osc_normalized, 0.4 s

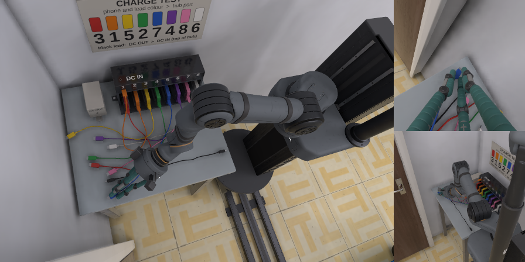R 754 99 48, 78 24 -58, 55 17 82, 19. Base. Camera 678 267 960, -27 -32 -91, -94 30 17

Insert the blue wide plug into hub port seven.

[-0.178, -0.107, 0.401, 0.006, -0.003, -0.453, 1.00, 0.000, 0.000, 0.000]
